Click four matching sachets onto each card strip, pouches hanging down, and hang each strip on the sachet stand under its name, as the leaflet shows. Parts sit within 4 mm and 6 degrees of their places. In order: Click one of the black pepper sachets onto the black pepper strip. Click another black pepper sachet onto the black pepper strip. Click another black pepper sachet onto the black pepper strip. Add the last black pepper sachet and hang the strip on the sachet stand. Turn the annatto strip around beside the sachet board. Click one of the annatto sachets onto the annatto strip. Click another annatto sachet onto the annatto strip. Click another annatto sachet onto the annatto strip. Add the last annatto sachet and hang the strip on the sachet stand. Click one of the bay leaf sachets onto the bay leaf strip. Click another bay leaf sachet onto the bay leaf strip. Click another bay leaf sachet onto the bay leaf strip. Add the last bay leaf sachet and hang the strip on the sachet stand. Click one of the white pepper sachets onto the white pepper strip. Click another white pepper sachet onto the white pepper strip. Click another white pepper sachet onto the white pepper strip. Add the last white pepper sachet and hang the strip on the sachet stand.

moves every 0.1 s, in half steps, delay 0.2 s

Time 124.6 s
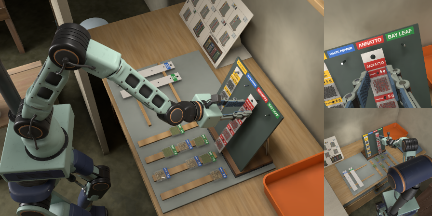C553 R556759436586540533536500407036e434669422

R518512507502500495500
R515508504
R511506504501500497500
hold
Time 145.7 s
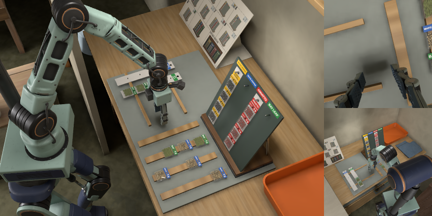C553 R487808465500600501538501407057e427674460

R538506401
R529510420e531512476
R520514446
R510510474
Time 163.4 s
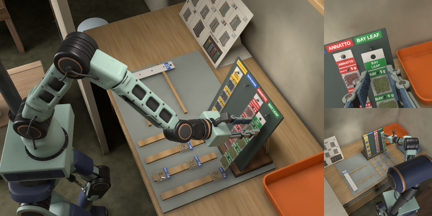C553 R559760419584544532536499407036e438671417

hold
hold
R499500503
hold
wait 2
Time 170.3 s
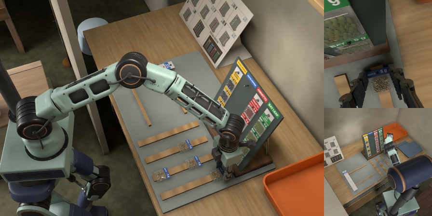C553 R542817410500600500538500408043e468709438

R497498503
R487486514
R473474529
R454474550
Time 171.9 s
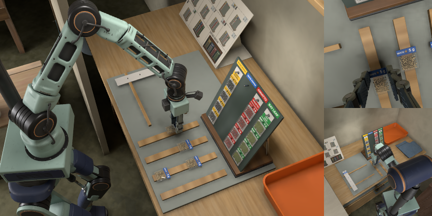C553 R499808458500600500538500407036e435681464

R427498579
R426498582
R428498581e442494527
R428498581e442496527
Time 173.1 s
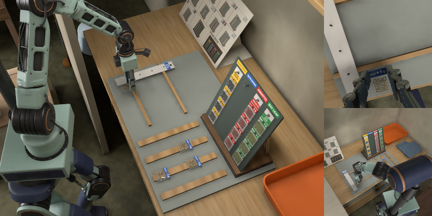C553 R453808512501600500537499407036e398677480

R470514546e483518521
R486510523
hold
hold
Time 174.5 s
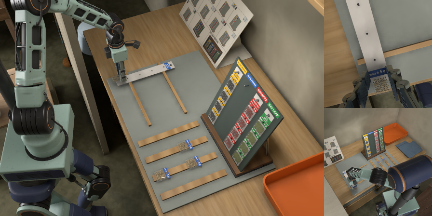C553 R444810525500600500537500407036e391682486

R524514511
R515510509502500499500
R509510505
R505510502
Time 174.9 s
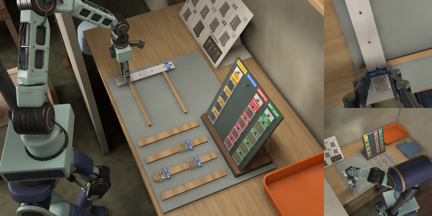C553 R448812527500600500537500407036e394684488

R504514500
R502516499
R500524500
R498526501
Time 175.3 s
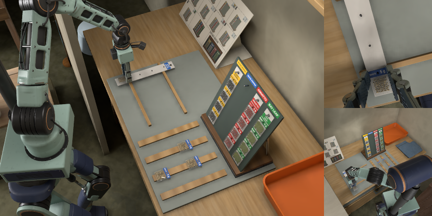C553 R449815527500600500537500407036e396686489

R498528501
R498524501
R498508501
R500492500
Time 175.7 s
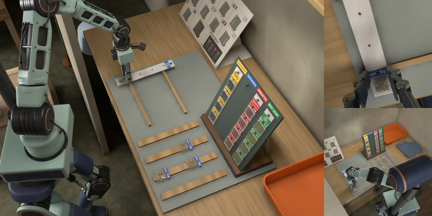C553 R450815527500600501537501407036e396686490

R500488500
hold
hold
hold
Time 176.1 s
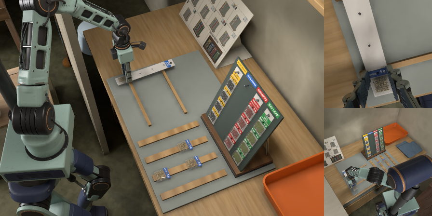C553 R450814527500600500537500407036e396686489

R498504501
R498506501500500500521
R500506500
hold
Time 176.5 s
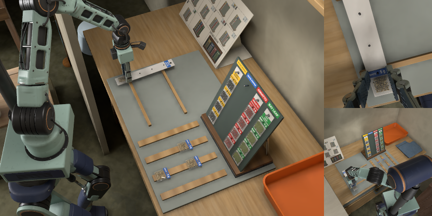C553 R449814527500600500537500407036e396686489

hold
R501496497
R505484487
R511470471
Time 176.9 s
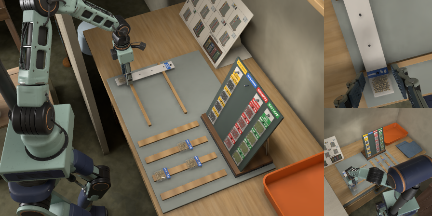C553 R449815527500600500537500407057e396686489

R521468443e502470469
R531476415
R535486404
R538490401
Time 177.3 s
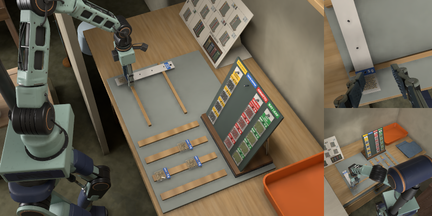C553 R453809518500600501537500407057e396681485

R536494402
R538496401
R539498403e529484470
R538498401
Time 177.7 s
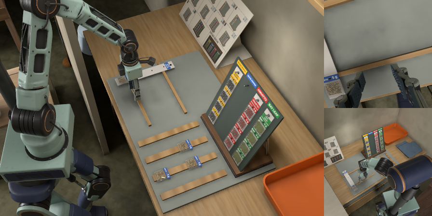C553 R460807496500600501537501407057e403674475

R536498402
R538500401
R538502401
R536500402
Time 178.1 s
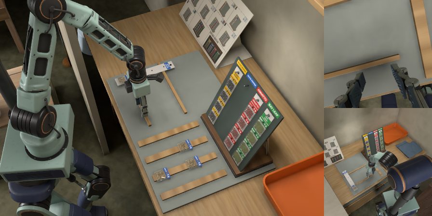C553 R467807477500600501537501407057e410671467

R537500404e535500476
R538502401
R536504402
R536504402
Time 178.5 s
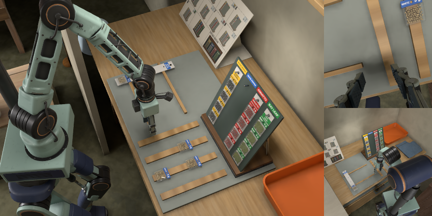C553 R476807452500600501537501407057e419670459

R537506404
R539506403
R536508402e546518471
R534508407
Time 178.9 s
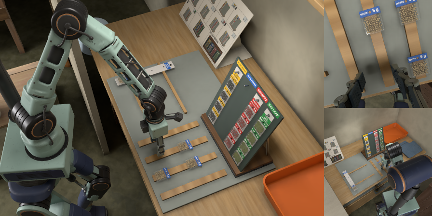C553 R483808430500600501537501407057e429671451

R527512427
R518514451
R509510476
R504502494
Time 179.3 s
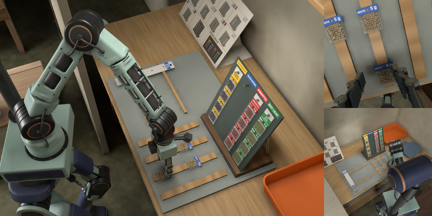C553 R490810412500600501537501407057e439675444

hold
hold
R500514500
R498526501500498500500
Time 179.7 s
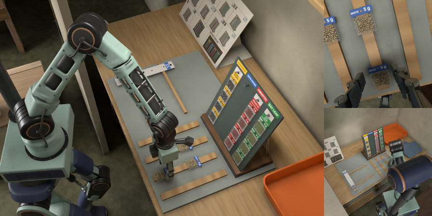C553 R490811410500600500537500407057e441676442

R498526501
R501520502
R500512500
hold
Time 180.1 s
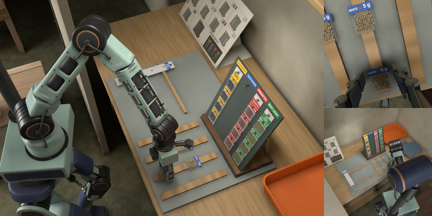C553 R490815410500600500538500407057e444678442

R500500500
R500500500500500500474
hold
hold
hold
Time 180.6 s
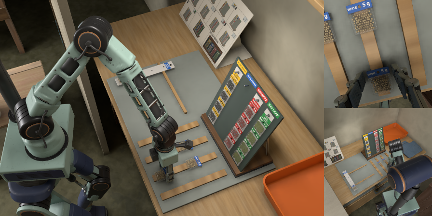C553 R490817410500600500538500407057e445679442

hold
hold
R499498503
R496486517
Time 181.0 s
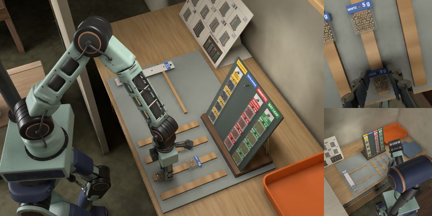C553 R490817410500600500538500407038e445679442

R491474534
R481474563
R472480586
R468484599e448484551
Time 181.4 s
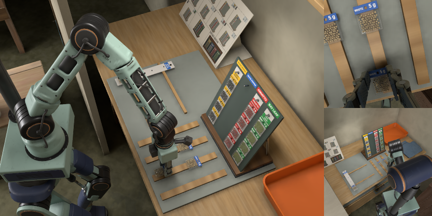C553 R489814414500600500538500407036e441677444

R469488600
R472492601500500500500
R469494600
R469494600
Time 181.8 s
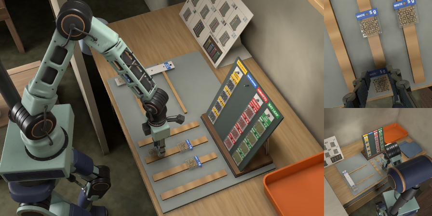C553 R483810435500600500538500407036e430673454

R470496602
R470496602e460504539
R469496600e461506541
R469498600e464508537
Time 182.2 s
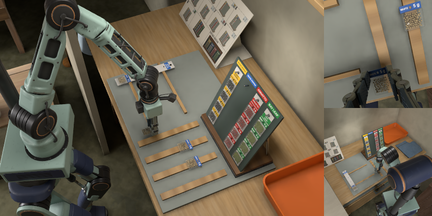C553 R477809457500600499538499407036e420672462

R469500600e465510535
R470498602e467514534
R470498602e468514536
R470500602e470518537
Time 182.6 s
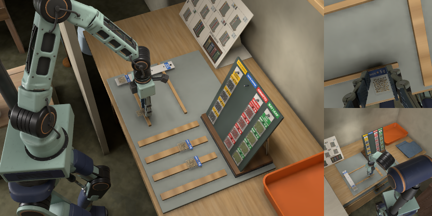C553 R471808479500600499538499407036e412674471

R470500602e472522536
R471502600e474524535
R472504601e476528536
R472506601e479532537
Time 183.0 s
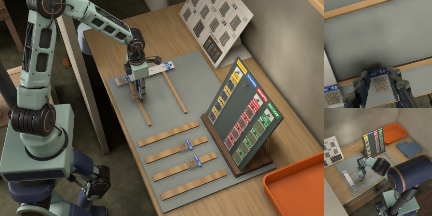C553 R465808499500600499538499407036e405678479

R476506595e484534538
R486512574e492532532
R494516553e500526524
R500510526e503514512
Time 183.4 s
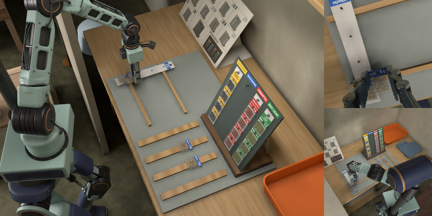C553 R459809524500600499538499407036e400685488

hold
hold
hold
R511504504
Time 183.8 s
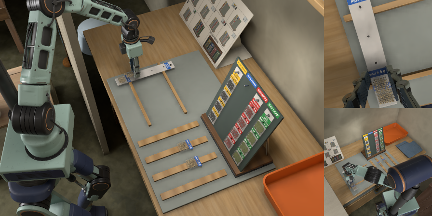C553 R459811531501600500538500407036e400689492

R519508509502502499500
R518508507
R511506504
R507508501
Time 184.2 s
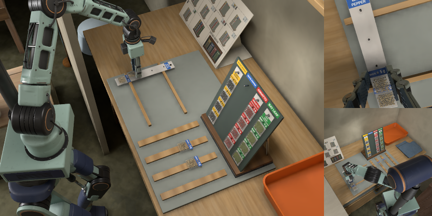C553 R461812532501600500537500407036e401690492

R505512502
R503514501
R502516499
R500522500
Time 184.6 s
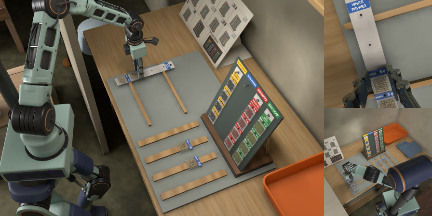C553 R463814533501600501537500407036e403692493

R500528500
R500530500
R500526500
R500508500
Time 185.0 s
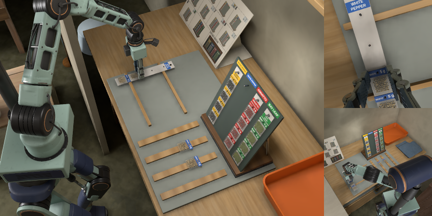C553 R463815533501600501537501407036e404693494

R500492500
R500488500
hold
hold
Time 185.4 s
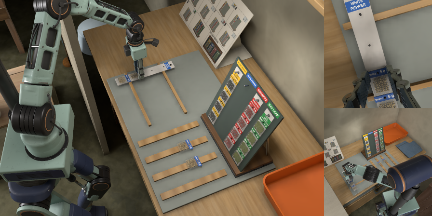C553 R463815533501600501537500407036e403692493

hold
hold
R500504500
R500508500500500500521
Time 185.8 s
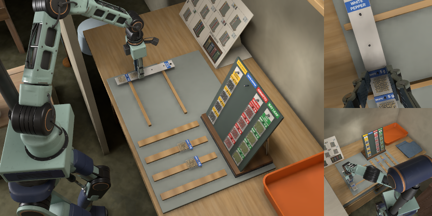C553 R463814533501600501537500407036e403692493

hold
hold
hold
R502496499
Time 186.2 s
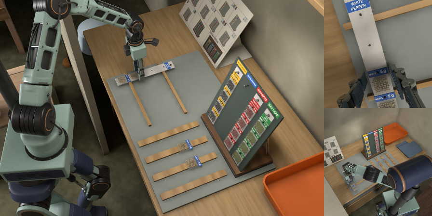C553 R463815533501600501537500407056e403692493

R504478494
R511458480
R527454451e502470473
R545464422
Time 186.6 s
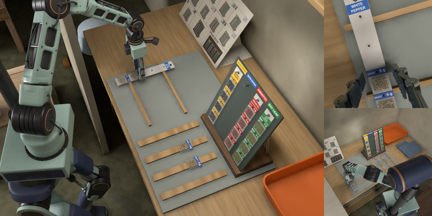C553 R463811532501600501537500407057e403691492

R552478408498500501500
R556486402
R555494405
R555498405
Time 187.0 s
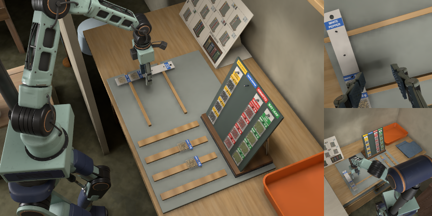C553 R473804514501600501537500407057e406684485

R556502402e541492474
R556504402e542496475
R555504405e545500474
R555506405e547502473
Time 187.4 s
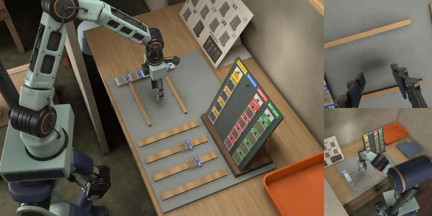C553 R484804493501600501537500407057e415680478

R555508405e549506472
R556508404e553508471
R556508404e554512468
R555510405e554516468
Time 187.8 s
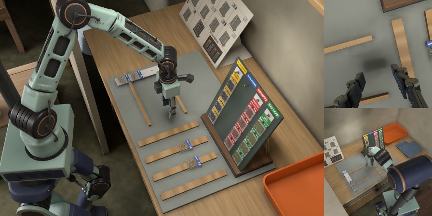C553 R496806471500600500537500407057e426680471

R553514405
R550516409
R540518426500500500500
R528518449
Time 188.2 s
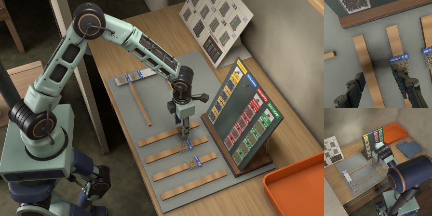C553 R508808450500600500537500407057e438684464

R516510476
R504504494
hold
hold
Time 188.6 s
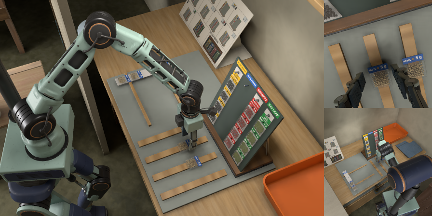C553 R513811441500600501537501407057e446687458

R502510499
R500522500500498500500
R500526500
R500520500
